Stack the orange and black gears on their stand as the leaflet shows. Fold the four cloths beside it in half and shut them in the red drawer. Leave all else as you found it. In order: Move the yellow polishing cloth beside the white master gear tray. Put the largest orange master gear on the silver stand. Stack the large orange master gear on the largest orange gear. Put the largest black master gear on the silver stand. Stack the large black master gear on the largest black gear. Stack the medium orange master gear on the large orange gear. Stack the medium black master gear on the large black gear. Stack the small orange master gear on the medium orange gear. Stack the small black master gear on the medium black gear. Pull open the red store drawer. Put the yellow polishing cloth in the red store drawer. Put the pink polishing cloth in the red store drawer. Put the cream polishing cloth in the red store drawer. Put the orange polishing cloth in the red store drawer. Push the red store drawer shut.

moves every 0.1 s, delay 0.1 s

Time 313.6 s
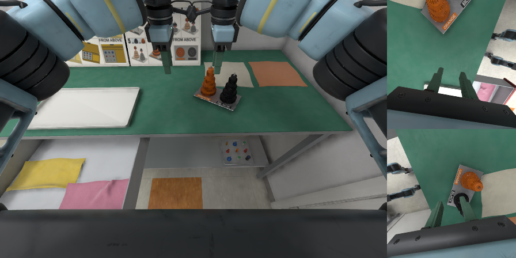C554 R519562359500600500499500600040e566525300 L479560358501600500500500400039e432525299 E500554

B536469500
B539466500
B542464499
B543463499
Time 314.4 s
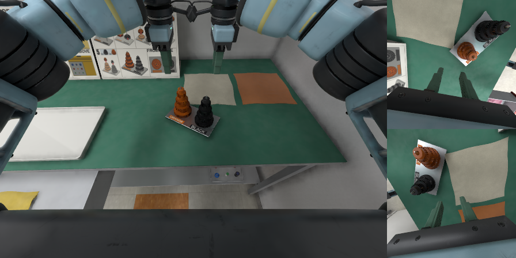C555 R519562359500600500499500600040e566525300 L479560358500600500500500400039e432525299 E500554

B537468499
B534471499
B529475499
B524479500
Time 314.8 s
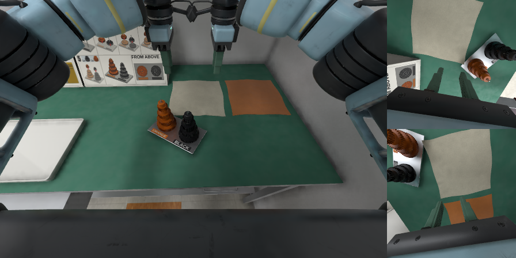C555 R519562359500600500499500600040e566525300 L479560358500600500500500400039e432525299 E500554

B519484500
B513489500
B507494500
hold
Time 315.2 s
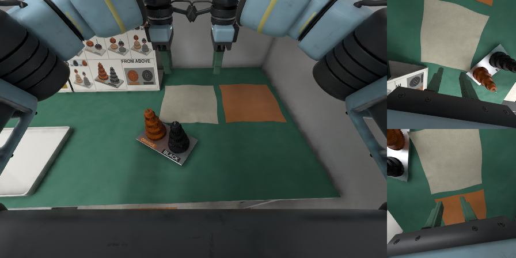C555 R519562359500600500499500600040e565525300 L479560358500600500500500400039e432525298 E500554

hold
hold
hold
hold
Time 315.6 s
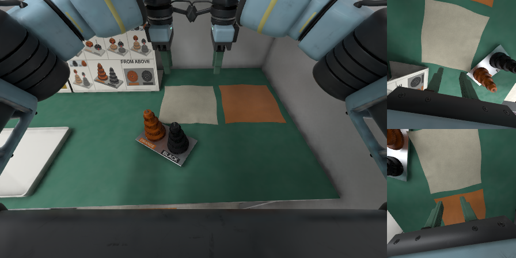C554 R519562359500600500499500600040e566525300 L479560358500600500500500400039e433525299 E500554

hold
hold
R499503500 L499503500
R499507501 L499507501
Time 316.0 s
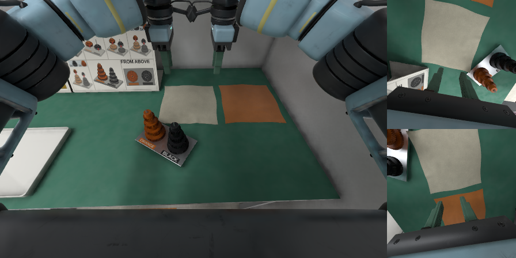C555 R519562359500600500499500600040e566525300 L479560358500600500500500400039e432525299 E500554

R498513502 L498513502
R497517503 L497518503
R496522504 L496523504
R496525505 L495525504
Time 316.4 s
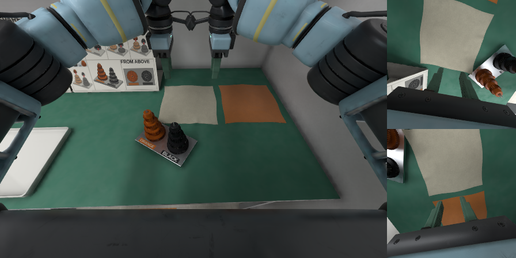C555 R518568360500600500499500600040e565527300 L478567359500600500500500400039e431528299 E500554

R496526504 L496527504
R496527504 L496527504
R497527504 L496527503
R497527503 L497527502
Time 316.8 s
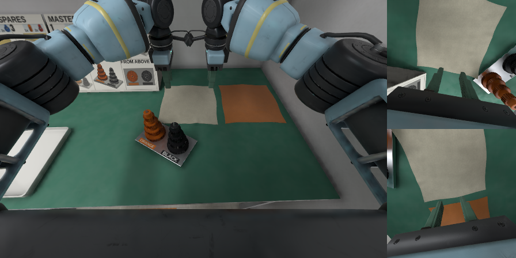C555 R516580361500600500499500600040e564533301 L476578361500600500500500400039e429534300 E500554

R498527502 L498528502e497511500
R499527502e501511499 L498528502
R499527501 L499527501
R499526501 L499526501
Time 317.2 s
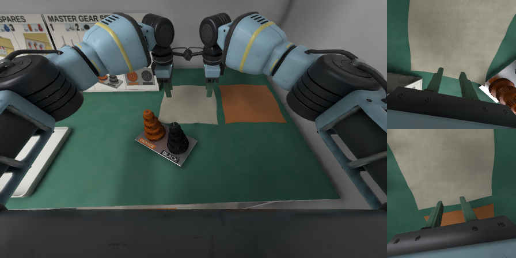C555 R516591362500600500499500600040e563539301 L475590362500600500501500400039e428539300 E500554

R500524501 L499524500
R500520501 L500520500
R500514500 L500515500
R500509500 L500509500
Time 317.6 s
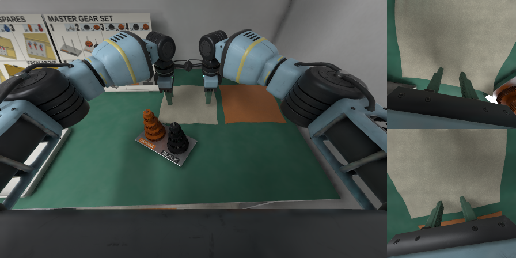C555 R515601362500600500499500600040e562544301 L475599362500600500501500400039e428545300 E500554

R500504500 L500505500
R500502500
hold
hold
hold
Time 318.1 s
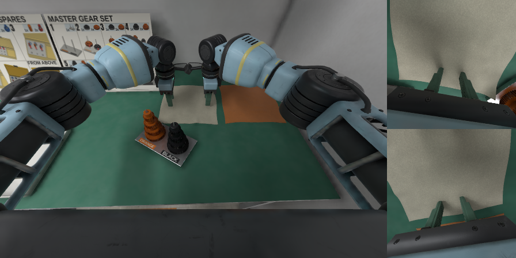C555 R515603363500600500499500600040e562546301 L475601362500600500501500400039e428546300 E500554

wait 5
R500501500 L500501500
R500503500 L500502500
R500504500 L500504500
R500503500 L500504500
R500503500 L500504500
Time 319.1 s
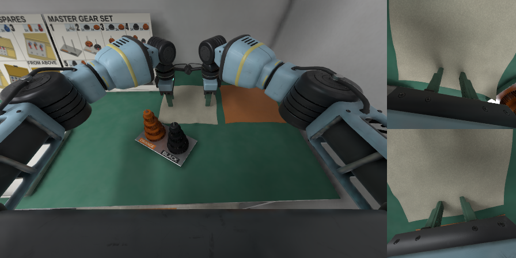C555 R515604363500600500499500600040e562546301 L475602362500600500501500400039e428547300 E500554

R500503500 L500504500
R500504500
R500504501500500500497
R500504500500500500496
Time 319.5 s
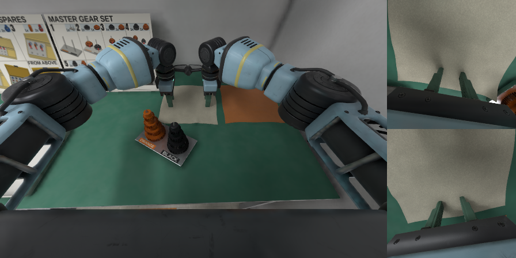C554 R515604363500600500499500600040e562547301 L475603362500600500501500400039e428547300 E500554

hold
R500504500500500500503
hold
hold
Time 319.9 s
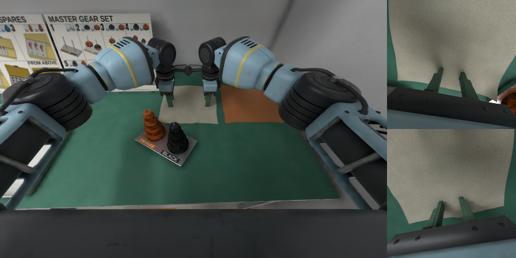C554 R515604363500600500499500600039e562547301 L475603362500600500501500400039e428547300 E500554

hold
R500504501500500500492 L500504500500500500491
hold
hold
hold
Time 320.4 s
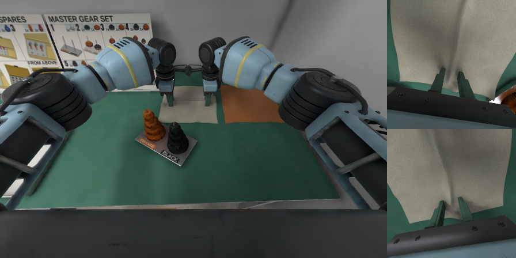C554 R515604363500600500499500600031e562547301 L475603362500600500501500400030e428547300 E500554

R500504500500500500490 L500504500500500500491
hold
hold
hold
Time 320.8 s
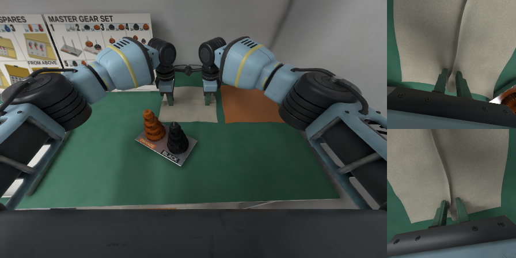C554 R515604363500600500499500600021e562547301 L475603362500600501501501400021e428547300 E500554

R501504501500500500490 L500505501499500500490
hold
L500504500
hold
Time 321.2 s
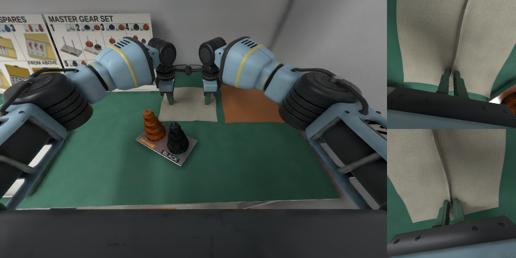C554 R515604363500600500499500600011e562547301 L475603362500600500501500400011e429547300 E500554

R500504501500500500494 L499504500500500500494
R501504501500500500494 L500504500500500500494
hold
L500505500
hold
hold
hold
L500504500
hold
hold
L500505500
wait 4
L500504500
hold
hold
L500505500
hold
